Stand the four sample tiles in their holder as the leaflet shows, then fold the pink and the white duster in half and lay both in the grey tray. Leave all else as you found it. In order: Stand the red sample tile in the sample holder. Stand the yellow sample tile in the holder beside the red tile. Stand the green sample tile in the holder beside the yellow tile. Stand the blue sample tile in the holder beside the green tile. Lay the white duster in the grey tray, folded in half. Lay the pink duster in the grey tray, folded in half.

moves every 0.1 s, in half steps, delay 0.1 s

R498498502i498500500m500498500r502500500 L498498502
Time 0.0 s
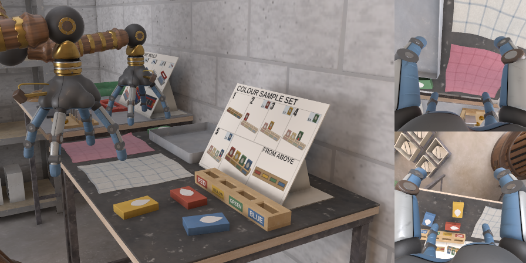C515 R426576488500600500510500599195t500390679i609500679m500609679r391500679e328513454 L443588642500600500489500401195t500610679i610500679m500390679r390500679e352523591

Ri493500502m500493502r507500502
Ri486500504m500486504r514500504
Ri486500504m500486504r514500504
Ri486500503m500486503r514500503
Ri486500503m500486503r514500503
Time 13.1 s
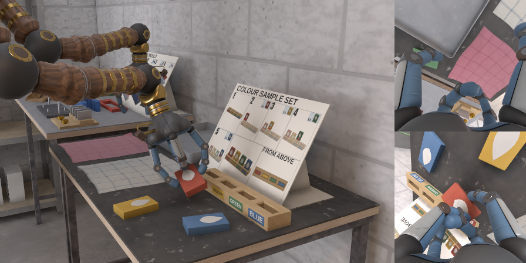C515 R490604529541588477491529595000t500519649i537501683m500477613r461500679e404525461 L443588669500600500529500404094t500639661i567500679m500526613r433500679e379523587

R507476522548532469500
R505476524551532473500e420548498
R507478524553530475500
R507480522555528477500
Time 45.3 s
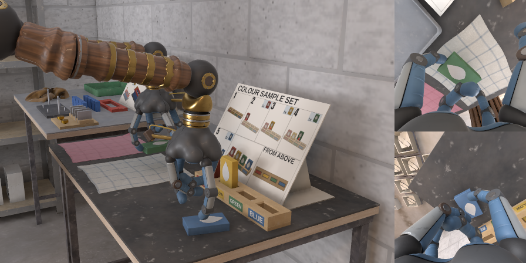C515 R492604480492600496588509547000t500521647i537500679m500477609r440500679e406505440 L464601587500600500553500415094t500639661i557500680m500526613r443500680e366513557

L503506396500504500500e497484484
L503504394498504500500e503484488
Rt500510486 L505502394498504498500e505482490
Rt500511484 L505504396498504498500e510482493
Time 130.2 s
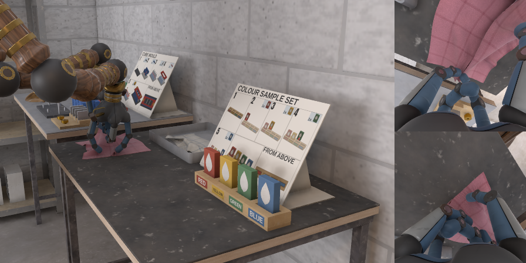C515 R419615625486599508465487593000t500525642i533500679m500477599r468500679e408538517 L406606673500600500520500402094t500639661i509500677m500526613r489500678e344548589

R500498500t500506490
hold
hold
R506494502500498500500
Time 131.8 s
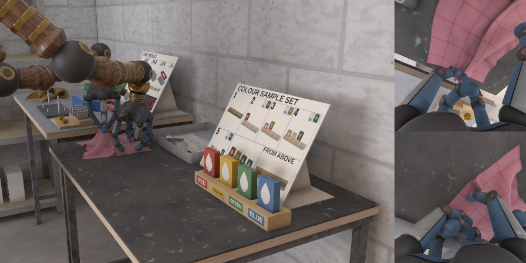C515 R437617634483598506455487589000t500524641i533500679m500477599r475499676e417528532 L405606673500600500520500402094t500639661i509500677m500526613r489500678e344548589

R513492511e508490508
R498482498505502490500t500506490e505502478
R483474487509502484500t500506491e497516450
R467474474509502482500
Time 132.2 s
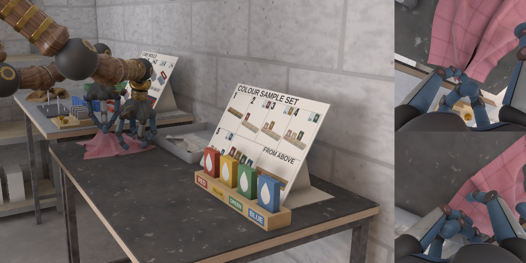C515 R440615636489599509455487588000t500524641i533500679m500477598r469500679e418527533 L405606673500600500520500402094t500639661i509500677m500526613r489500678e344548589

R456482466509504482500t500506492
R462490472507502488500
R473494481504500492500
R486498493t500506490
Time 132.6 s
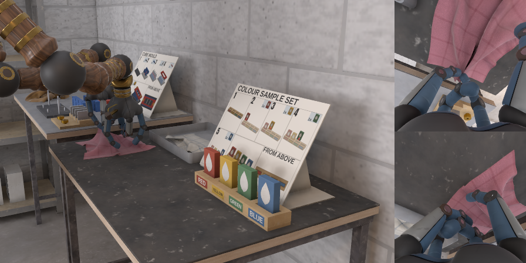C515 R432611631501599515455487588000t500524641i533500679m500477599r468500679e414534519 L405606673500600500520500402094t500639661i509500677m500526613r489500678e344548589

R494500498
hold
Rt500506490
Rt500506491
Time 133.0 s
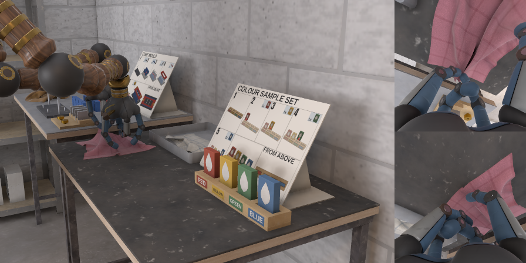C515 R431611630502599515455487588000t500524641i533500679m500477598r468500679e412535517 L405606673500600500520500402094t500639661i509500677m500526613r489500678e344548589

hold
Rt500506492
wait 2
Rt500506490
R498496498
hold
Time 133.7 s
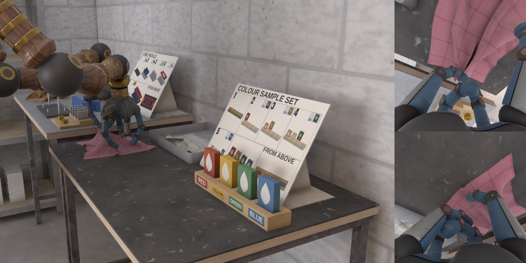C515 R431611630501599515455487588000t500524641i533500679m500477599r468500679e413535517 L405606673500600500520500402094t500639661i509500677m500526613r489500678e344548589

R496500500t500506490
R492506500t500506491
R488512499500500502500
R484518499t500506492
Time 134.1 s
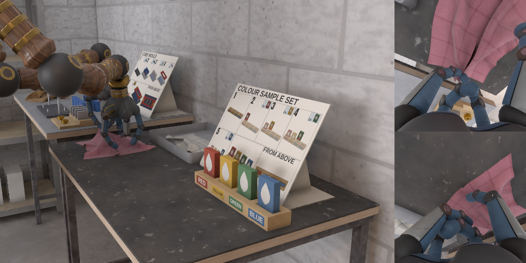C515 R431612630501599515455487588000t500524641i533500679m500477598r468500679e412535517 L405606673500600500520500402094t500639661i509500677m500526613r489500678e344548589

R486522501
R492520500498500502500
R500514502t500506490
R504506504500500502500
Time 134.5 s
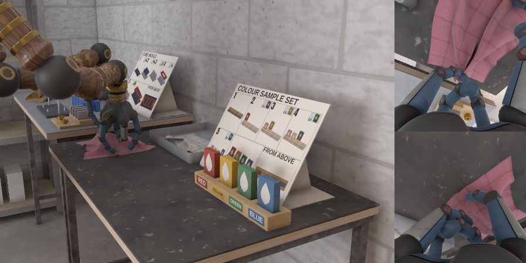C515 R428616630500599514455487588000t500524641i533500679m500477599r468500679e410536518 L405606673500600500520500402094t500639661i509500677m500526613r489500678e344548589

R506504504498500504500i499501500
R508504506496500506500t500506490i498501500
R508502506496500506500t500506491i496502500
R504502504498500504500i493502499
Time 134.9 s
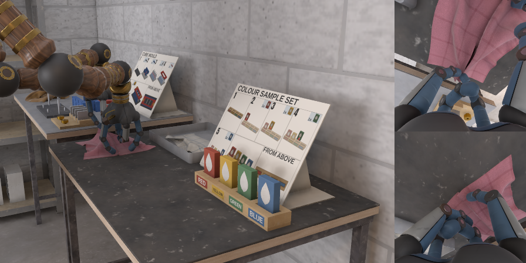C515 R429617631496599512456487589000t500525641i535500679m500477598r468500679e412535521 L405606673500600500520500402094t500639661i509500677m500526613r489500678e344548589

Rt500506492i492502498
Ri491501498
Ri499499499
Rt500506490i504499500r497501501
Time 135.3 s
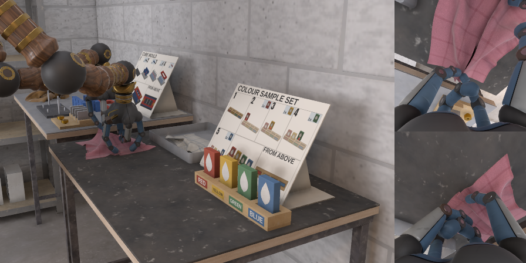C515 R430617631494599511456487589000t500524641i528501678m500477599r469500678e413534522 L405606673500600500520500402094t500639661i509500677m500526613r489500678e344548589

Ri505499501r496501501
Rr495501502
Rt500506490r506501500
hold
